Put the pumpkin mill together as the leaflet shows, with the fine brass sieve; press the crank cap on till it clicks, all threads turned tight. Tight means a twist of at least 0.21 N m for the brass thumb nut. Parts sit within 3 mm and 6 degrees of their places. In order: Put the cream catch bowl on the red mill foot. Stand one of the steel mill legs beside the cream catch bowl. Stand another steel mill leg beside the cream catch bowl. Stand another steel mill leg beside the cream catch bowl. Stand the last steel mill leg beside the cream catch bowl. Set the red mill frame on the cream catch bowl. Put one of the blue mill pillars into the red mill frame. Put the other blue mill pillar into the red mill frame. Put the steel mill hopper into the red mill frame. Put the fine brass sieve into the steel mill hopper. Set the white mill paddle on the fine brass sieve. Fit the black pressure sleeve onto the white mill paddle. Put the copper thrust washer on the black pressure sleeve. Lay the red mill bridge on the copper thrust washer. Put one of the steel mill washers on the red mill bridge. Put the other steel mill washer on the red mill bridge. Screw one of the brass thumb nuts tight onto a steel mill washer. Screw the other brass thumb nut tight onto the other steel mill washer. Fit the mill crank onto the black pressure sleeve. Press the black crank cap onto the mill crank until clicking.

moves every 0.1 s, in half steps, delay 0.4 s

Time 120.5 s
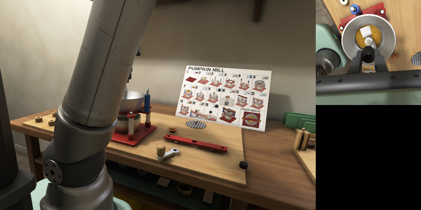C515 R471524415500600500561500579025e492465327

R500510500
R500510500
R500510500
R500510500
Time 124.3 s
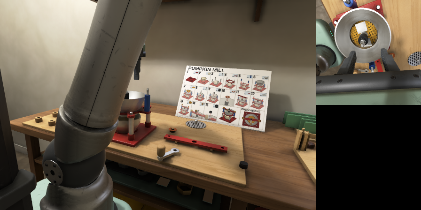C515 R477523416500600500557500582054e494465327

R586554513500492500500e544520512
R578568511500492500500e545522510
R565578505501492498500e544524508
R551588504501492498500
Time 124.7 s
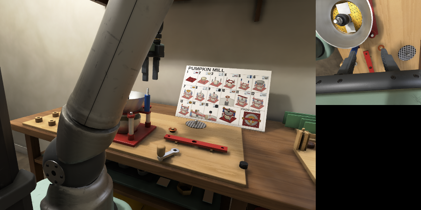C515 R496525419500600500553500585054e498467328

R541592501500494500500
R527588499502494501500
R516582500502492499500
R508570500501492498500
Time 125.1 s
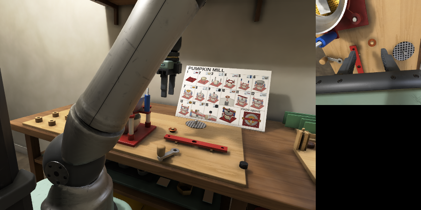C515 R512541421500600500547500588054e509472331

R502556499500492500500
R501540498
R500528500500498500500
R499514502
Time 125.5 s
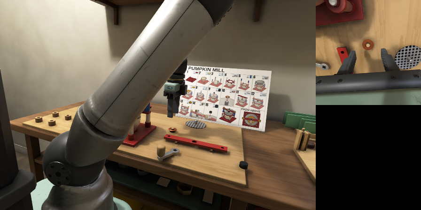C515 R518560421500600500542500591054e517478333

hold
hold
R502514499
R503526497
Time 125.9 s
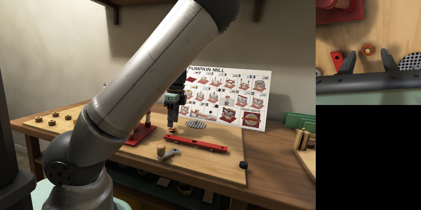C515 R518568421500600500539500592054e520481335

R501526496
R499518498
R500510500501498498500
hold
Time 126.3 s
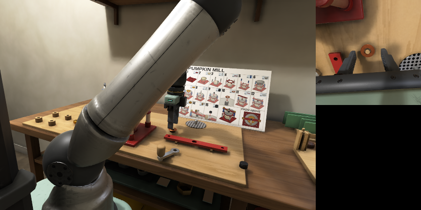C515 R518571421500600500539500592054e521481336

R500500500500500500500
R500500500500500500460
R500500500500500500460
R500500500500500500466
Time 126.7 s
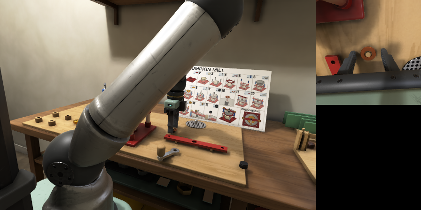C515 R518574421501600500538499592054e522482336

hold
R500498500
R500488500
R500474500
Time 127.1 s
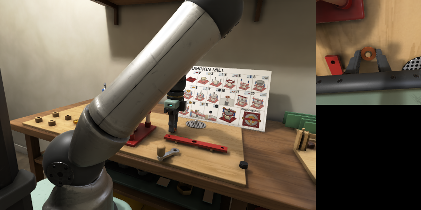C515 R518574421501600500539499592033e522482336

R498464499
R496458501
R489444501
R481430501
R468416502
